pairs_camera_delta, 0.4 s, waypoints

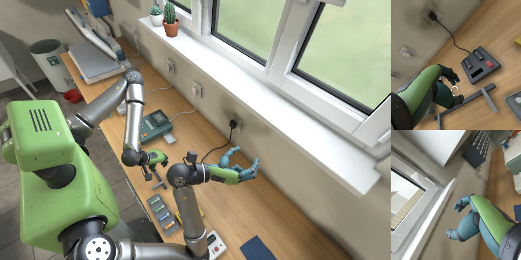R 161 85 645, 69 -53 50, 72 58 -39, 55, tips 15 12 124, 24 82 125, 7 82 125, -10 40 66, -22 39 59. L -180 182 988, -9 56 82, -80 45 -40, 34, tips 15 -22 124, 23 -71 125, 7 -71 125, -10 -40 66, -21 -39 60. Camera 981, 0 -63 -77

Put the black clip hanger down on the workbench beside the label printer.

R: position x=+0 y=+0 z=+0 thumb thumb_x=+0 thumb_y=-1 thumb_z=+0 index index_x=+0 index_y=-1 index_z=+0 middle middle_x=+0 middle_y=+0 middle_z=+0 ring ring_x=+0 ring_y=+0 ring_z=+0 little little_x=+0 little_y=+0 little_z=+0 | L: position x=+31 y=-59 z=-49 rotation rx=-0.3 ry=+1.0 rz=-0.4 thumb thumb_x=+0 thumb_y=+0 thumb_z=+0 index index_x=+0 index_y=-1 index_z=+0 middle middle_x=+0 middle_y=+0 middle_z=+0 ring ring_x=+0 ring_y=+0 ring_z=+0 little little_x=+0 little_y=+0 little_z=-1
